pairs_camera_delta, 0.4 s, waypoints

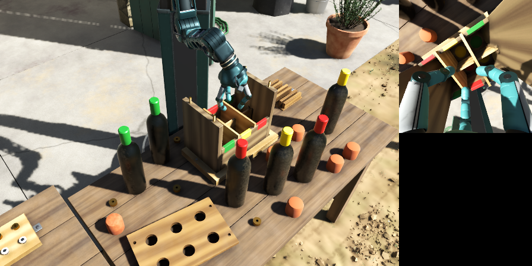R 113 -106 1221, 1 75 67, -94 -22 26, 50, tips 0 -33 153, 29 17 152, -29 17 152. Base. Camera 1037, 0 -70 -72

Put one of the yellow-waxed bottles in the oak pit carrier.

position x=+37 y=-18 z=-47 rotation rx=+1.9 ry=+4.1 rz=+0.0 grip=+1 thumb thumb_x=+0 thumb_y=+0 thumb_z=-1 index index_x=+0 index_y=+0 index_z=+0 middle middle_x=-1 middle_y=+0 middle_z=+0 | base forward=+0 left=+0 turn_left=+0.0
